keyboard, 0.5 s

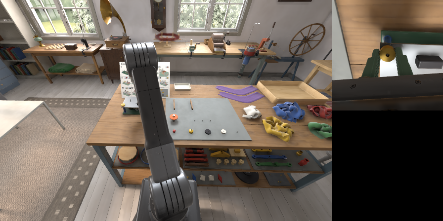R -116 588 735, 0 100 0, -100 0 -10, 26. Base. Head 3 41. Camera 679, 0 66 75, 100 0 0

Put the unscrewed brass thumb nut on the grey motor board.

> e2 z15
